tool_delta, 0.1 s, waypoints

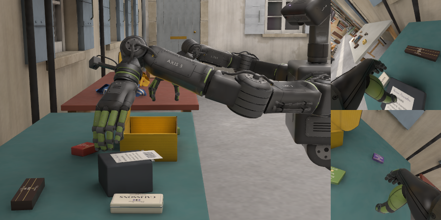R -4 284 1804, -1 100 -1, -100 -2 -3, 76, tips 15 1 124, 21 92 126, 4 92 125, -12 93 122, -27 94 107. L -129 258 1022, 0 100 1, 37 -1 93, 82, tips 15 2 125, 21 -95 126, 4 -96 125, -12 -96 122, -28 -97 106. Base. Camera 390, 0 18 98, 100 1 0

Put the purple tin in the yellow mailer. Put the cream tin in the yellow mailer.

R498501501500500500499t500500500i500500500m500500500r500500500l500500500 L502501501501499501500t500500500i500500500m500500500r500500500l500500500 B526479542
